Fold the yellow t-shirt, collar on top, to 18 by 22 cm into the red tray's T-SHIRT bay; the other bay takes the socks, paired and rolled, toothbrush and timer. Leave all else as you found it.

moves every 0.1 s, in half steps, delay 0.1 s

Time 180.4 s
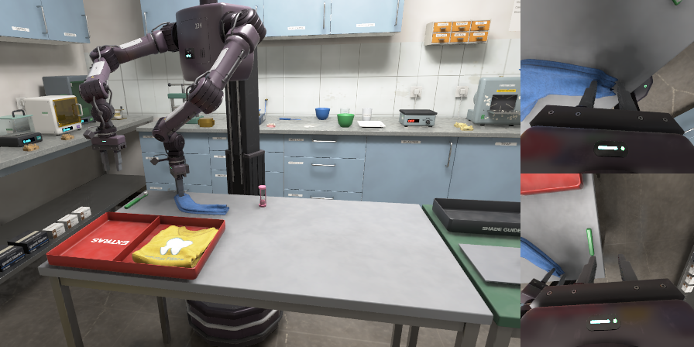C519 R359590541500600500402500519040e340489605 L415624560504599491459510591037e457521516

L505502496
L505502496497500500494
L505502493
L505502493497500500495
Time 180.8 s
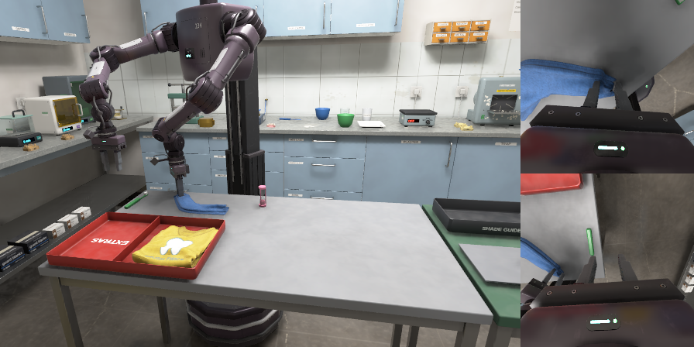C519 R359590541500600500402500519040e340489605 L415624559505599489459512591027e456521516

L505502493
L506502495499500498495
L506502492496500498500
L505502493496500498495
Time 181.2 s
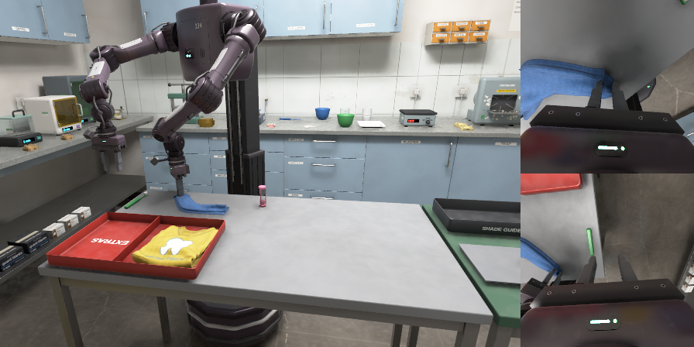C519 R359590541500600500402500519040e340489605 L415624558506599487459514590017e456521517

L506502492
L505502493497500500494
L506502492497500500494
L506504495
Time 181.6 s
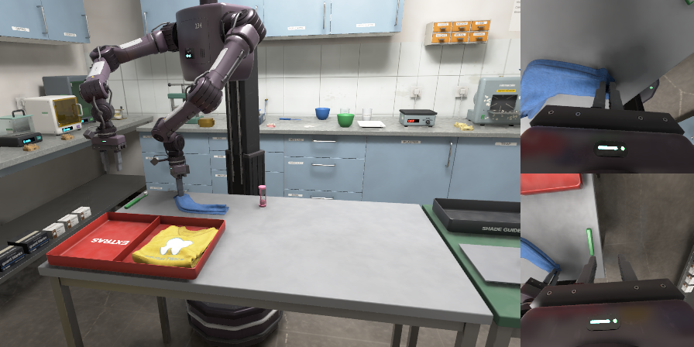C519 R359590541500600500402500519040e340489605 L416624557506599485460516590005e456521517

L505502493499500498500
L506502492
L506504495497498500500
hold
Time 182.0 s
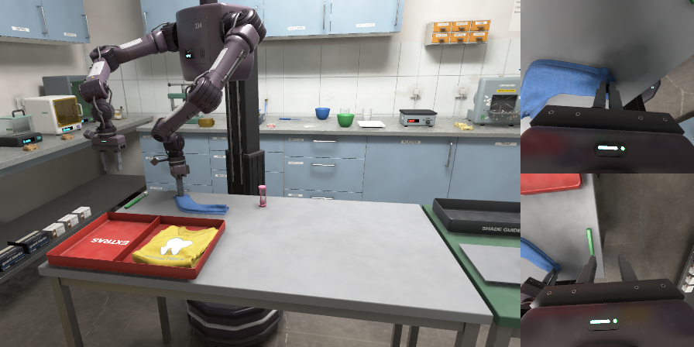C519 R359590541500600500402500519040e340489605 L416624556507599485460517590005e456521517

L503502497500500500500
hold
hold
L505500496504500502500
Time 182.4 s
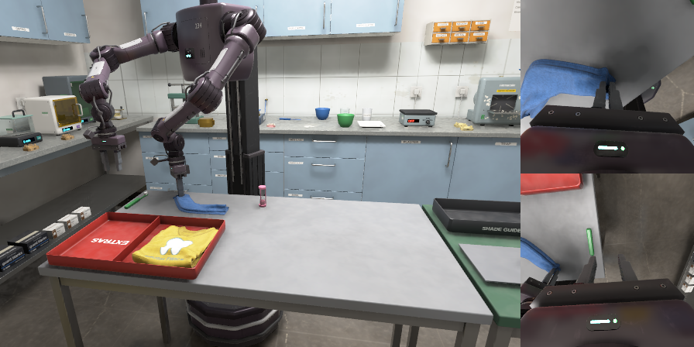C519 R359590541500600500402500519040e340489605 L416624556507599485460517590005e456521517

L506496495508500503500
L505490493511500507500e517484467
L505486493514500507500
L506484495518500508500
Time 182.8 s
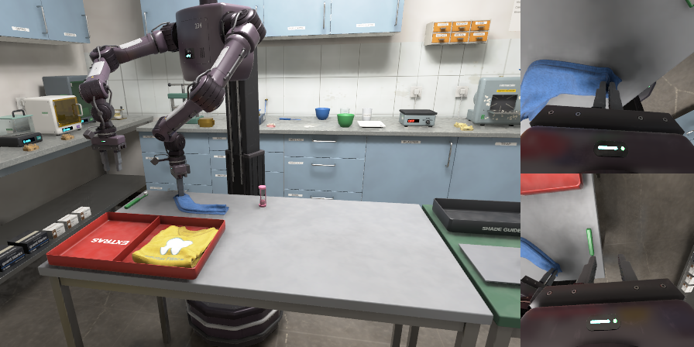C519 R359590541500600500402500519040e340489605 L417622555503600493459508591005e460518511

L506482495519500510500
L503480495519500510500
L503480495519500507500
L505484496516500507500
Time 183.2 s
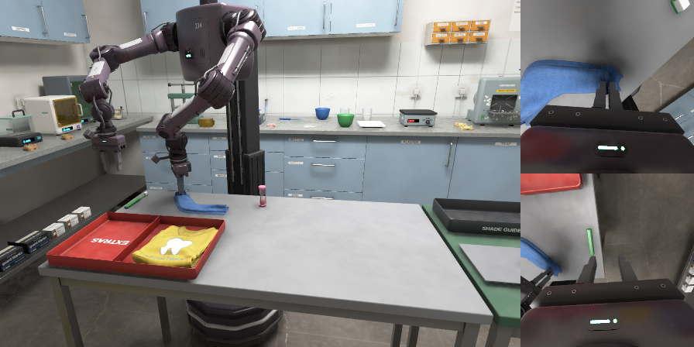C519 R359590541500600500402500519040e340489605 L418618554497600507460492591005e469515502

L503486497514500507500
L503490497511500504500
L503494497508500503500
hold
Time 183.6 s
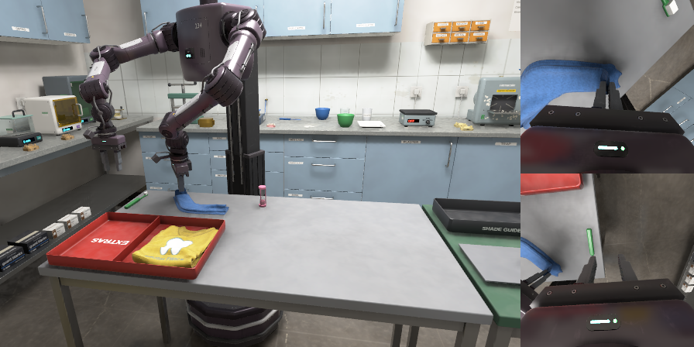C519 R359590541500600500402500519040e340489605 L418616553493598516460483590005e474513499

L501498502
L501498502
hold
hold
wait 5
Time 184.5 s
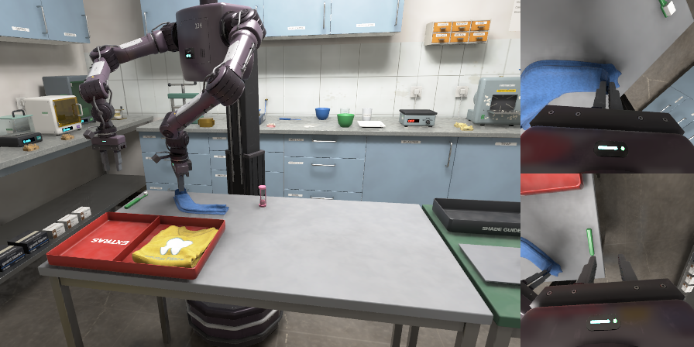C519 R359590541500600500402500519040e340489605 L418616553493598516460482590005e474513498

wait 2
L503500500504500502500
L503502500510500505500
L503504497515498508500
L505506496518498508500
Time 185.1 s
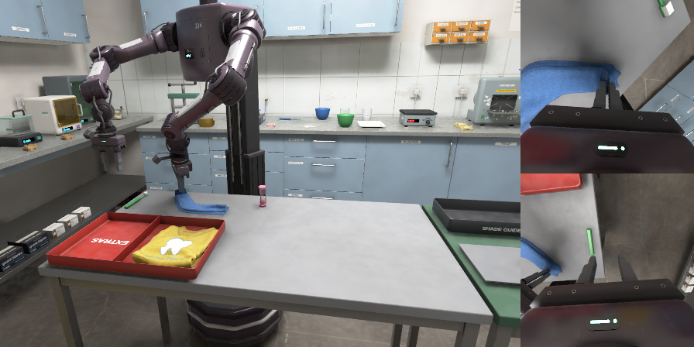C519 R359590541500600500402500519040e340489605 L418617552489597523460475588005e478512497

L505508496521500509500
L503508497525500510500e525496492
L503508497525500510500
L502506496522500510500
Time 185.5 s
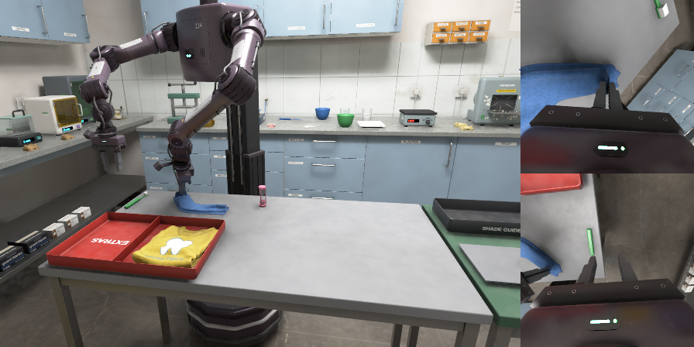C519 R359590541500600500402500519040e340489605 L419619551483590539462457582005e484512496

L503506497520500512500
L503506497518500508500
L503504500512500505500
L500502500508500503500
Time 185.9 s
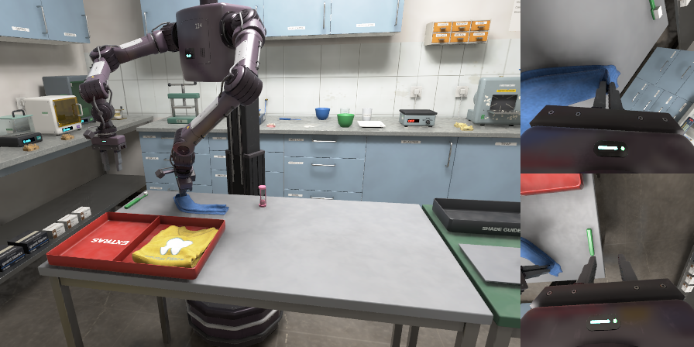C519 R359590541500600500402500519040e340489605 L419620551477583551466444576005e488513496

hold
L501498502
hold
hold
hold
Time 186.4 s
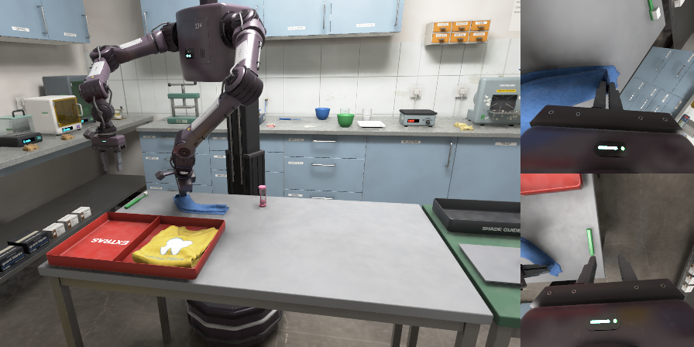C519 R359590541500600500402500519040e340489605 L419620550477582552466443575005e488513496

hold
hold
L501500504
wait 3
L502498499500500500509
L503494495500500500518
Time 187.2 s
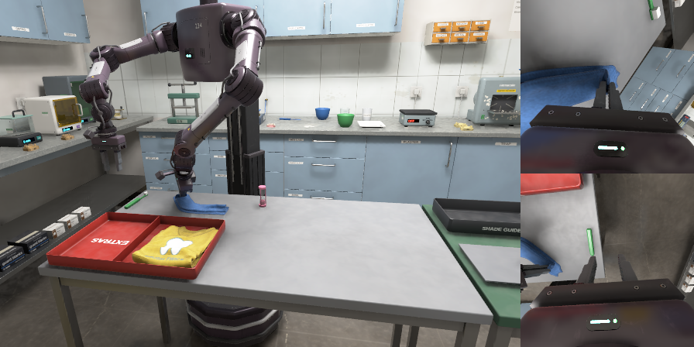C519 R359590541500600500402500519040e340489605 L419620551477582552466443575005e488513496

L505492493
L506492492500500500527
L505492490
L503492492500500500518
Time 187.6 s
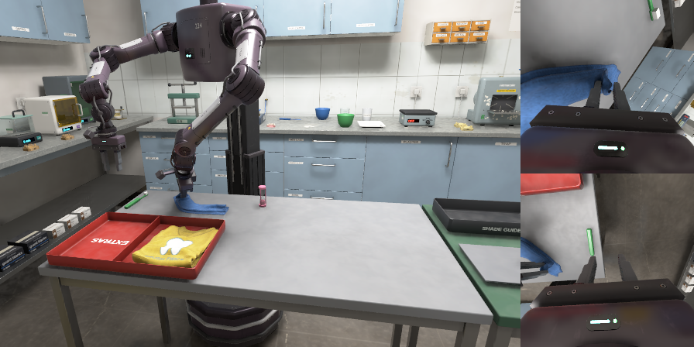C519 R359590541500600500402500519040e340489605 L420619549477582552466443575029e489512495

L503494495
L505496496
hold
L501498502
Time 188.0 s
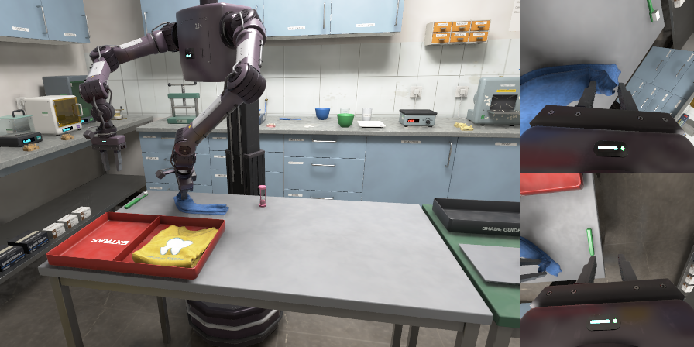C519 R359590541500600500402500519040e340489605 L420618547477582552466443575040e490511494

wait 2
L501488502496500501500
L501478502490500498500
L501472502488500495500
L501468502486500493500
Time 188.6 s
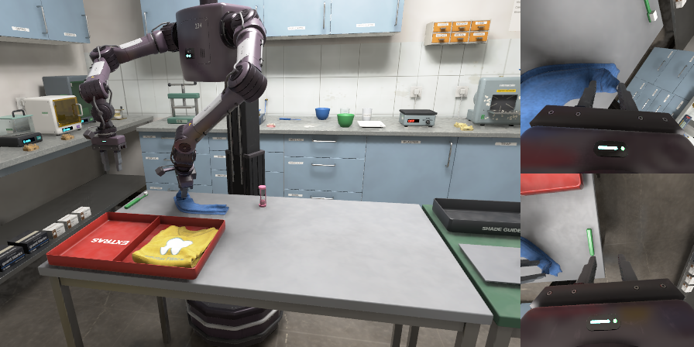C519 R359590541500600500402500519040e340489605 L420615548478585548465447577040e491509493

L501474502484500493500e487482490
L500482503484500493500
L500490506485500495500
L499496508484500493497
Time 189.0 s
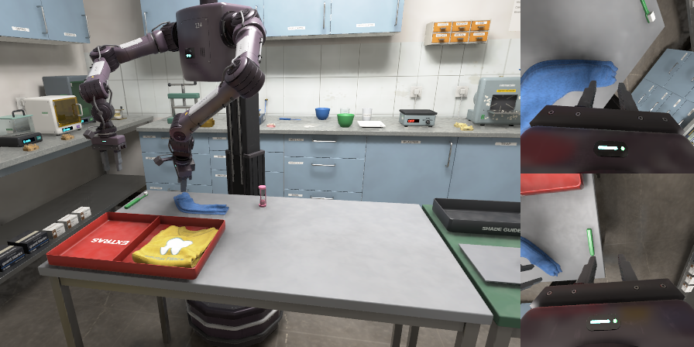C519 R359590541500600500402500519040e340489605 L420610548482591538463458583040e488506492

L495500515482500492500
L493502519482500492500
L491502523482500492500
L491502526479500491500
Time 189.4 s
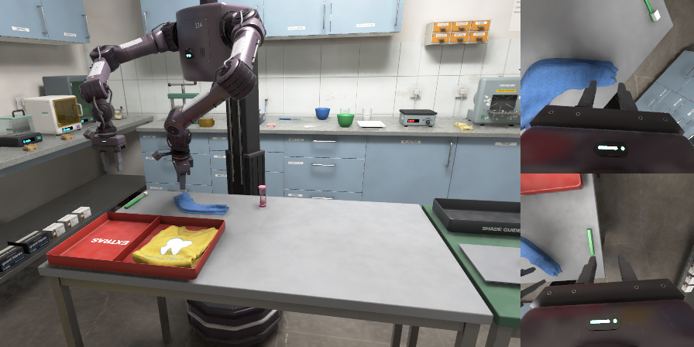C519 R359590541500600500402500519040e340489605 L419610551488596525460472587037e480509494

L491502529479500491500
L489502530482500492496
L488502529484500493500
L489502528484500493500e445510534
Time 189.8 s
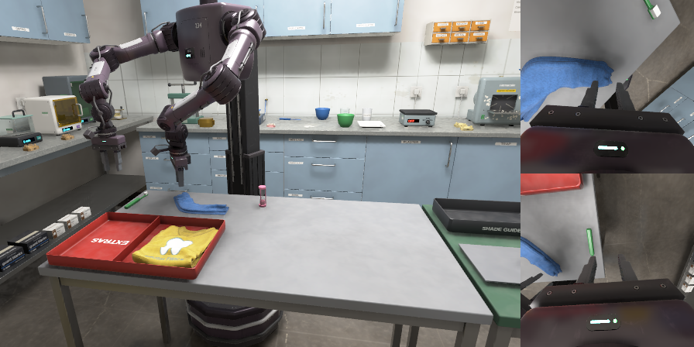C519 R359590541500600500402500519040e340489605 L416611557494599511459487590033e467513501

L492502525486500493500e449508533
L493500519488500495497
L496500514492500497500
L498500510496500498500
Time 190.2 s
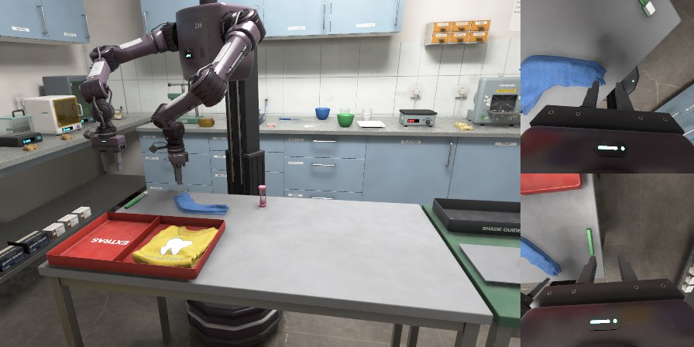C519 R359590541500600500402500519040e340489605 L413611562499600501459498591030e459515508

hold
hold
hold
hold
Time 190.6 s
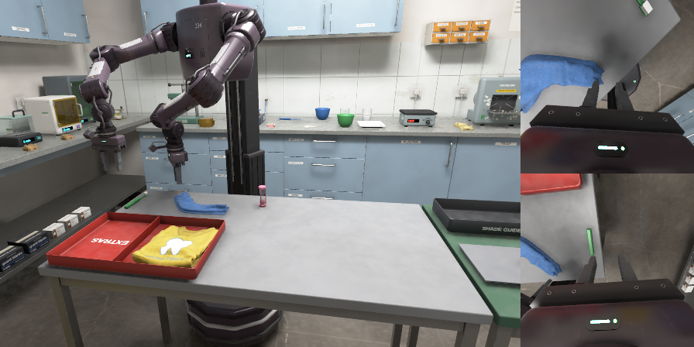C519 R359590541500600500402500519040e340489605 L413611563499600500459500591030e458515509

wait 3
L506502492
L510506487500500500503
L511508482501500502500
L513510478
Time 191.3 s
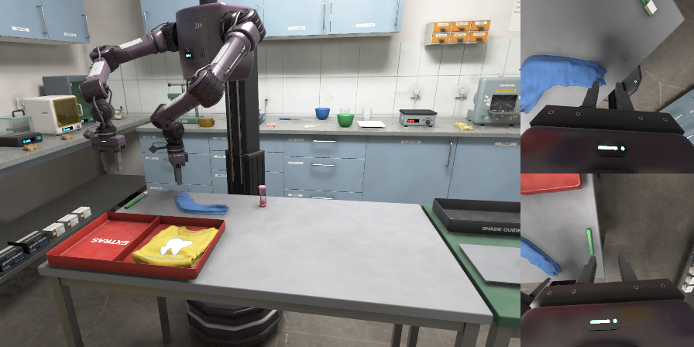C519 R359590541500600500402500519040e340489605 L414612561499600500459499591030e460515507

L513514476503500500500
L513514476
L512514477501500502500
L510516481501500502500
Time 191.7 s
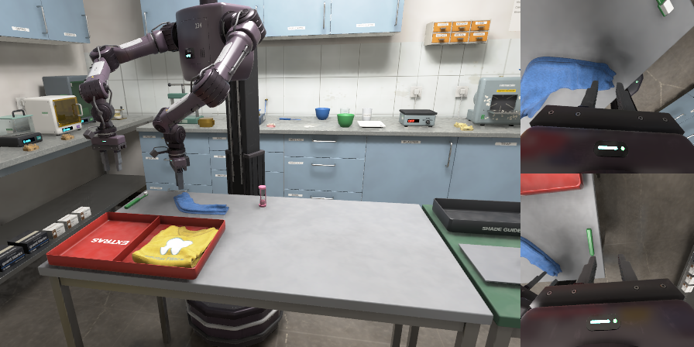C519 R359590541500600500402500519040e340489605 L417615555499600502459498591033e464514504

L510516487
L508514491
L503514495
L502514499
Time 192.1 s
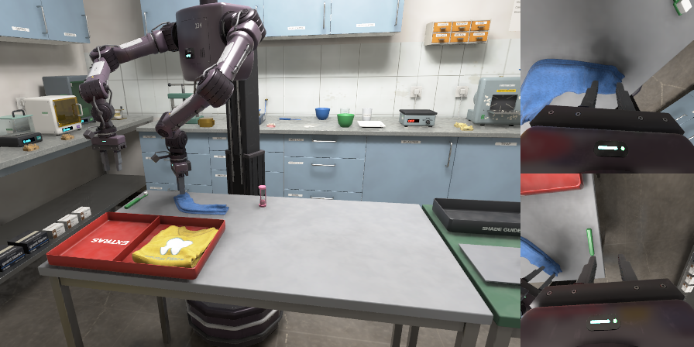C519 R359590541500600500402500519040e340489605 L418619552499600502459497591033e466514503

L501514502
L503516500
L503516503
L503512503e493500504
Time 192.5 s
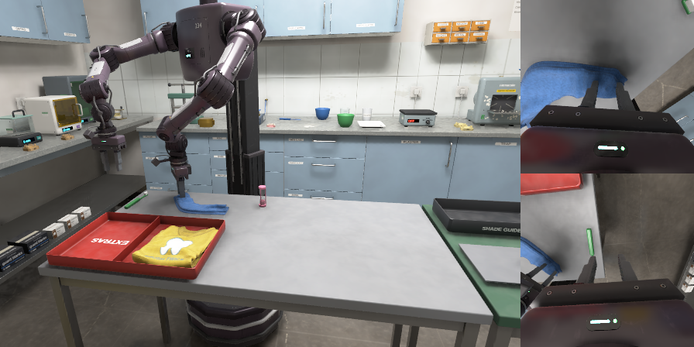C519 R359590541500600500402500519040e340489605 L418623552499600502459497591033e466516505

L501508502
L500506500
hold
hold
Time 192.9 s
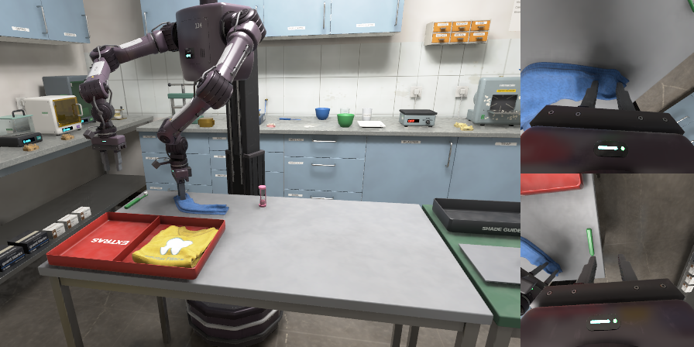C519 R359590541500600500402500519040e340489605 L418624552499600502459497591033e465516505

L503504500503500500494
hold
L503504500500500500500
hold
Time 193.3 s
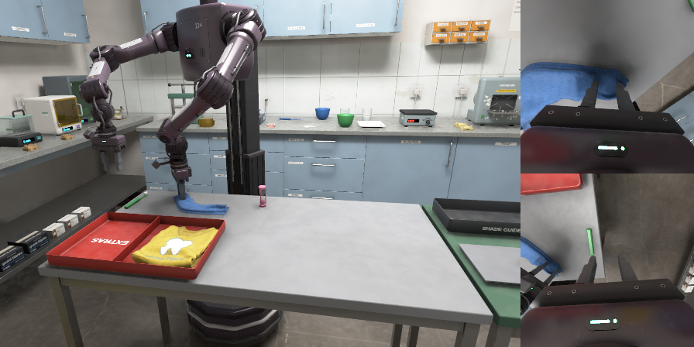C519 R359590541500600500402500519040e340489605 L418624552499600503459497591029e465516505

hold
hold
L503504500500500500495
L504504499
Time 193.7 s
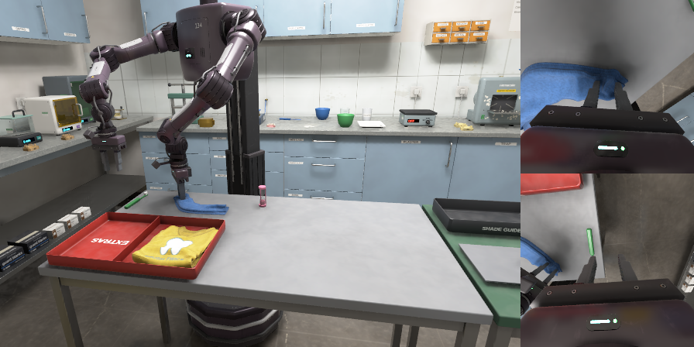C519 R359590541500600500402500519040e340489605 L418624552499600502459497591022e465516505

L505504496500500500495
L506504495
L506504495497500500495
L505504493
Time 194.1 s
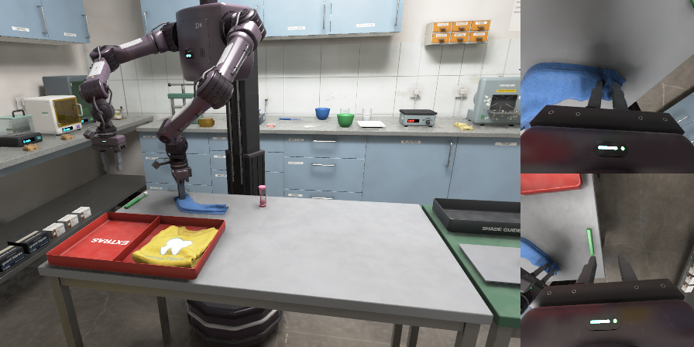C519 R359590541500600500402500519040e340489605 L418624551499600502459498591012e465516505

L506504495499500498494
L506504492499500498494
L506504492
L506504492497500500500
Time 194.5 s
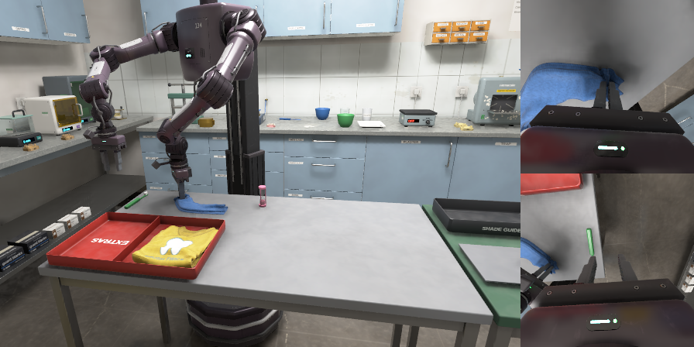C519 R359590541500600500402500519040e340489605 L419624550500600501459499591004e466515504

L506504495
hold
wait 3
L506498495
L508490494
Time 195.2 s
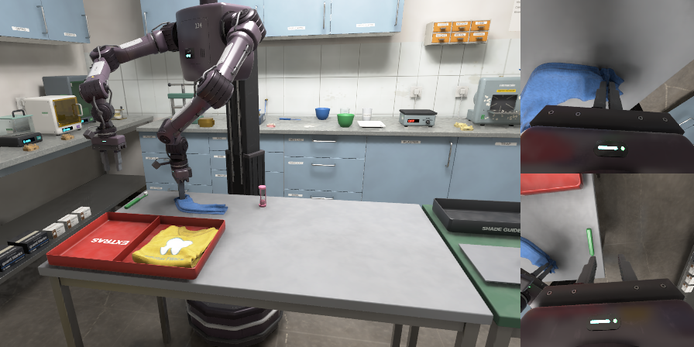C519 R359590541500600500402500519040e340489605 L419624549500600500459500591004e466515504

L508484494499500498495
L506478495
L505476493
L505478493
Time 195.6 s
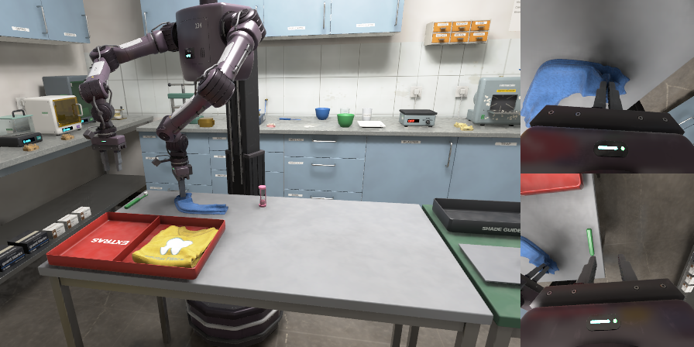C519 R359590541500600500402500519040e340489605 L420620548500600500459500591003e467513502

L505482496
L504488499
L503494500
hold
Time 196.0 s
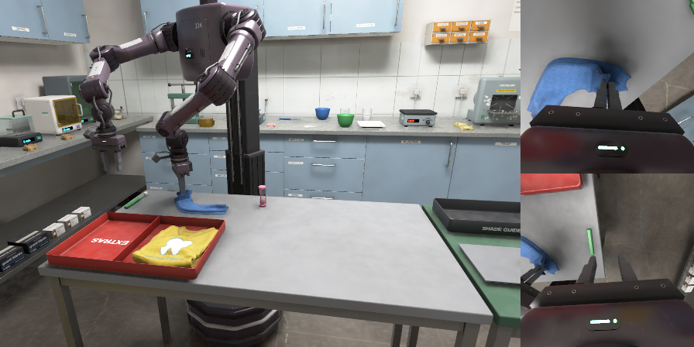C519 R359590541500600500402500519040e340489605 L421617547500600500459501591003e468512501

hold
L503500495505500503500
L507502489512500505500e524486479
L508502482518500508500e535482473
L509502479519500510500
